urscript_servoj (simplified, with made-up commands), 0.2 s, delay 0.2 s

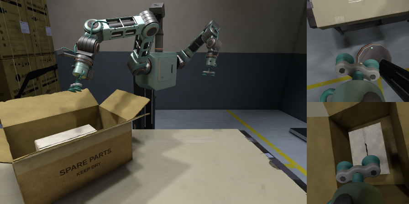R joints 133 17 -93 98 -54 -9 -128, 310 -766 296, 23 -50 -83, -97 -2 -25, 40. L joints 139 12 62 104 41 -37 124, 477 -20 288, 6 -30 -95, -94 -33 4, 40. Torso joints 729. Camera 950 -1019 459, -65 69 -31, 73 69 1
right: servoj([2.3270, 0.2981, -1.6292, 1.7188, -0.9384, -0.1548, -2.2340])
right: rq_move(0)
left: servoj([2.4226, 0.2120, 1.0889, 1.8078, 0.7162, -0.6394, 2.1613])
left: rq_move(0)
set_torso([0.729])

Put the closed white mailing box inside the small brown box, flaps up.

halt
